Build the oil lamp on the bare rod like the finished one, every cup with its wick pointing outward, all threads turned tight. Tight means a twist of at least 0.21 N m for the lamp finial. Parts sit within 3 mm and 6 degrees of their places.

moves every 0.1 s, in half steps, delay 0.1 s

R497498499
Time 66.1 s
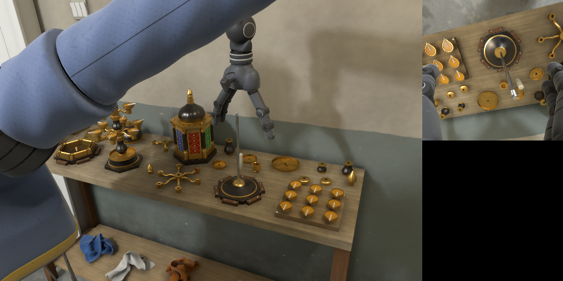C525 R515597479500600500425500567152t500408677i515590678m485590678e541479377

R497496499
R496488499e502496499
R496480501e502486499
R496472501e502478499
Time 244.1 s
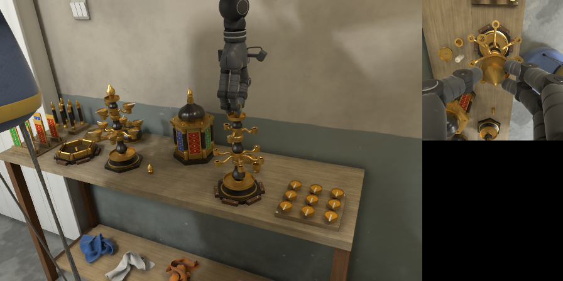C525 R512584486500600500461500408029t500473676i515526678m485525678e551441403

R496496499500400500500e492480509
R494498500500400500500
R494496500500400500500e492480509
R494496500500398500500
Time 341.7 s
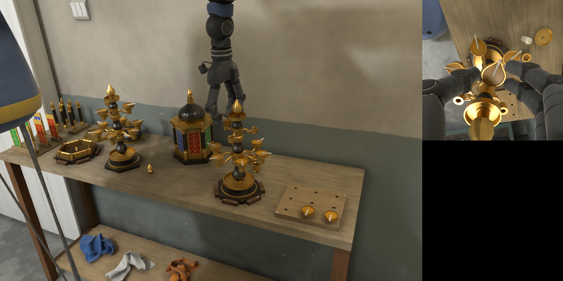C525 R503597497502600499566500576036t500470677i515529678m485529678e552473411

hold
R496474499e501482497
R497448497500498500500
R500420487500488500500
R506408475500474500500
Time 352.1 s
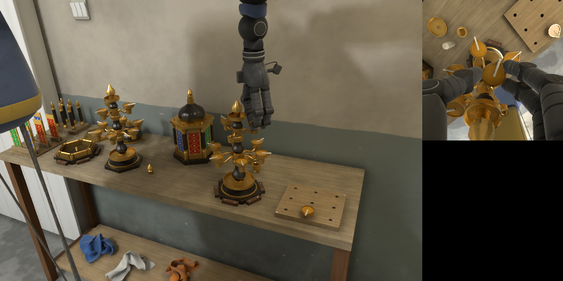C525 R525598488501600500532499405028t500474677i515524677m485525678e555457399

Rm500503500
hold
Rt500499500m500501500
Ri500501500
Rt500499500
hold
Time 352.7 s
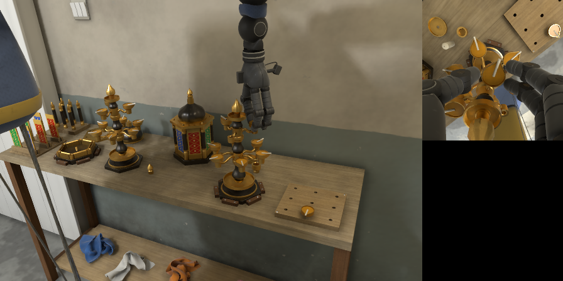C525 R525598488501600500532499405036t500470677i515528678m485529678e555457399

hold
R497476499
R499454498500502500500e500474487
R511446490500518500500
R525456479500538500500
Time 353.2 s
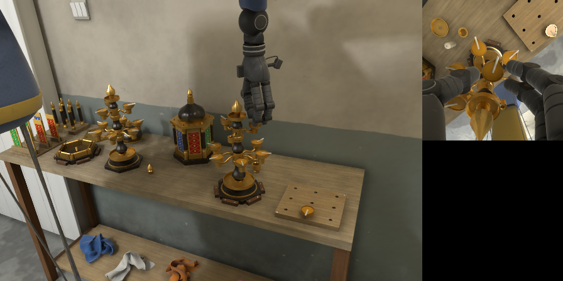C525 R525592487502600500530499405036t500470677i515529678m485529678e554454398

R532474470500554500500
R535492465500560500500
R533512461500564500500e508520455
R533524459500564500500e507526458
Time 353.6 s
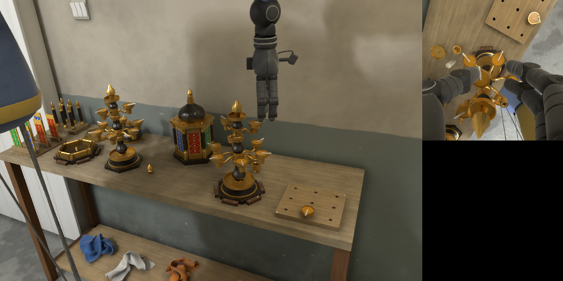C525 R533588481501600500491500400036t500470677i515529678m485529678e556454388

R530536458500564500500e507536458
R530546456500566500500e507542453
R530552456500564500500e506544456
R529558454500564500500e506546454
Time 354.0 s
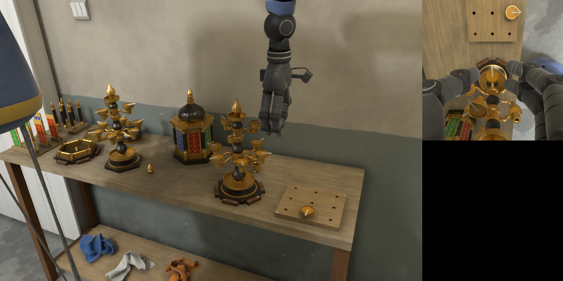C525 R540597472500600499446499416036t500470677i515529678m485529678e557460379

R530560456501564497500e503548459
R531562454501566497500e503548459
R531564454500566500500e500546462
R530562456502564499500e499546465
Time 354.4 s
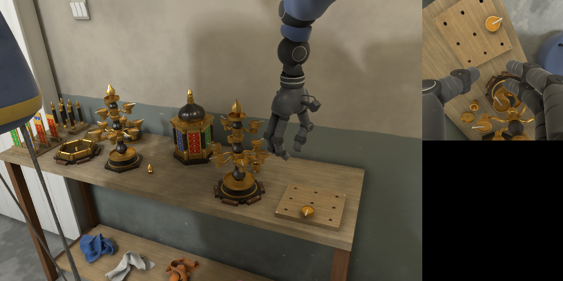C525 R547611462500600499413500451036t500470677i515529678m485529678e558469370

R530564458501564497500e498544469
R529562461501562497500
R527562461502564499500
R526562464502560499500
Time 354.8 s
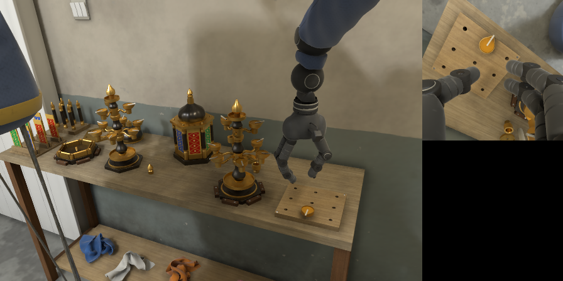C525 R553625454500600500400500496036t500470677i515529678m485529678e557478364

R520558472499540498500
R513550483499520498500
R504528494
R499508496
